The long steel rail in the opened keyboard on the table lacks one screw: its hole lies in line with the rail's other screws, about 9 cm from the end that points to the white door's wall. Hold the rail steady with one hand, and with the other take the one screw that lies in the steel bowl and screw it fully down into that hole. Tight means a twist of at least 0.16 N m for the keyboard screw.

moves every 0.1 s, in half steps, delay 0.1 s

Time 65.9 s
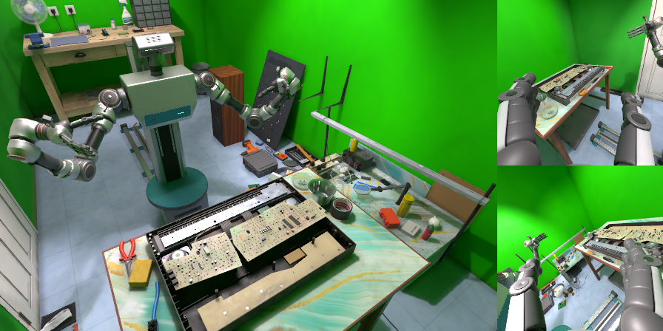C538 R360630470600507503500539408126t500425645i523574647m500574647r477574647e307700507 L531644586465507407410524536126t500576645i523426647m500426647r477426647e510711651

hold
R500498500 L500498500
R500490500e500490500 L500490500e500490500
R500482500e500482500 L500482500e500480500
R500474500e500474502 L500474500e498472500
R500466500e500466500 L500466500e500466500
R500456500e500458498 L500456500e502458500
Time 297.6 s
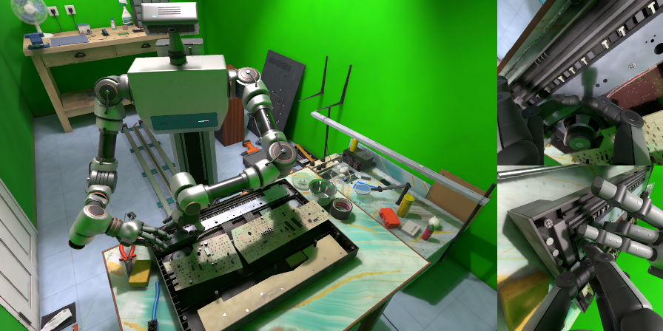C538 R421703407578562508558423527000t500526635i523509656m500534655r477509655e348691476 L444706420494600501597506478002t500510629i523398629m500491631r477401633e525642446

Lt500493494i500505504m500518489r500499499
Lt500488490i500506505m500526481r500502502
Lt500485489i500506505m500528479r500505504
Li500506505r500506504
Li500506505r500506504
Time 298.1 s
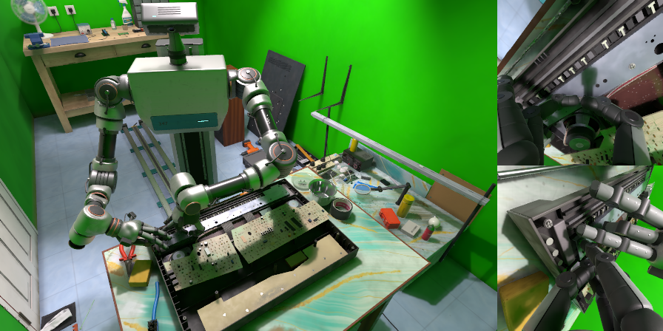C538 R421703407578562508558423527000t500526636i523509655m500534655r477509655e348691476 L444706420494600501597506478001t500510629i523403634m500491631r477405636e525642446

Lt500484488i500507505m500527478r500505504
Rt500505495 Li500507505r500507504
Rm500488500
Ri500480493
Rm500488499 Lr500504502
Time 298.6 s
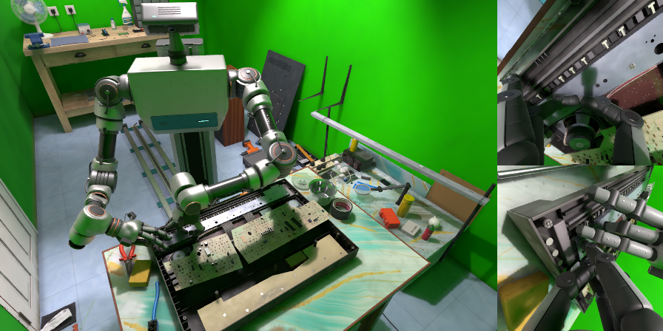C538 R421703407578562508558423527000t500526635i523509655m500534656r477509655e348691476 L444706420494600501597506478001t500510629i523409639m500491631r477416643e525642446

Rm500488499 Lr500505502
hold
Li500502501r500504502
Rm500488499
Rt500506496
Li500505503r500503501
hold
Rt500505496 Li500506504
Rt500505495
Ri500479494
Li500503502
hold
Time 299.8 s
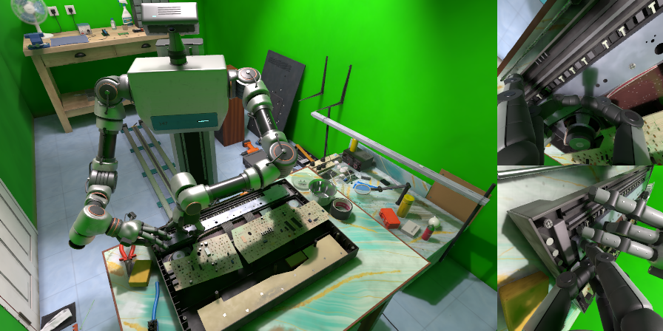C538 R421703407578562508558423527000t500526636i523510656m500534656r477509655e348691476 L444706420493600501597507478001t500510629i523411640m500492631r477420644e526642446

Ri500477492 Li500502501
Ri500474490 L500506498
L500510498501500502500
Ri500477491 L501512496501502504500i500504502
Ri500479492 L503516497501502504500i500505503r500502501
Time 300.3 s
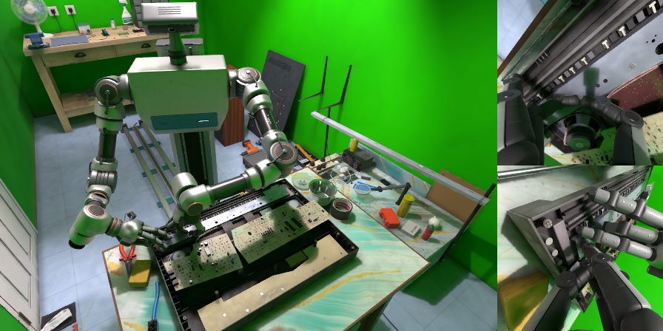C538 R421703407578562508558423527000t500526635i523508655m500534656r477509655e348691476 L444706420491600501597509478001t500510629i523411640m500491631r477421644e526643447

Ri500481493 L503518497503506505500
Rt500506496i500482493 L503520497503510503500t500485489i500505503
Ri500482493m500488498 L501522496502518500500
L501522496500526500500
Rm500488499 L501520496500530500500
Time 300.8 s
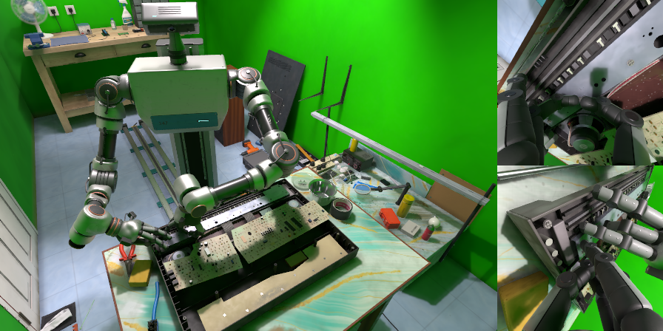C538 R421703407578562507558423527000t500527636i523508655m500534655r477509655e348691477 L444706420488599504594512468000t500509627i523415642m500491630r477422645e528643447

Ri500482494 L501520496500532500500t500487492i500502501m500525482
Rt500504495 L500520498500534498500t500489494i500501500m500522485r500498500
Rm500487500 L500520498500534498500t500491495i500500499m500519488r500496499
Ri500482494 L501520496500534500500t500494497m500515491r500495497
Rt500505495 L501520496500534500500t500496499i500498499m500511495r500494496
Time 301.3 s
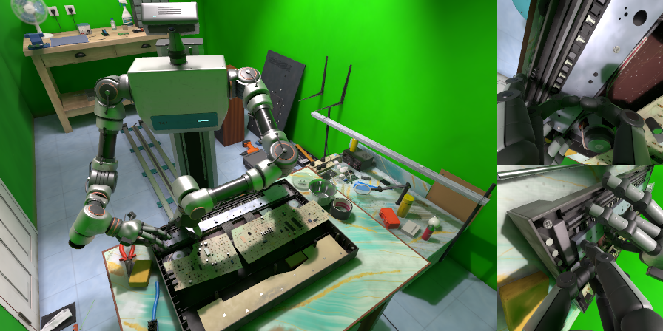C538 R421703407578562507558423527000t500526635i523509655m500534656r477509655e348691477 L444707420490599507578512439000t500510626i523415642m500491630r477419644e526642446

L501518496502534499500t500498500i500496498m500508497r500492495
Rm500488499 L501518496502534499500t500499501i500493496m500506498r500491495
Rt500506495 L501518496500534500500i500493496r500491495
L500518498500534500500i500494496r500493496
L500516498502526500500i500496497
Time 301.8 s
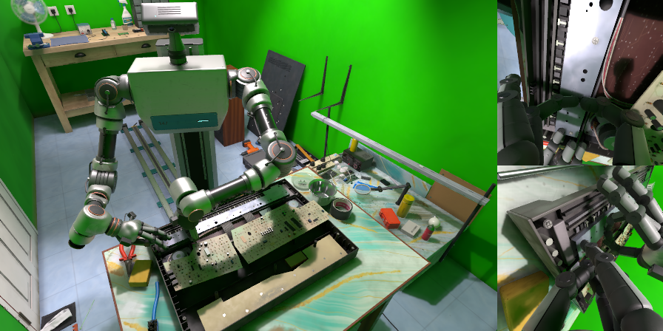C538 R421703407578562507558423527000t500526635i523509655m500534656r477509655e348691476 L444707419493599509556512418001t500509625i523407637m500491629r477407637e524640445

Rt500506496 Li500497498r500498498
Lr500499499
Ri500483494
Li500498498
Rt500505495i500483495 L500514498500502498500t500500501i500499499m500504499
L500506498499502498500t500501500i500501500m500501500r500501501
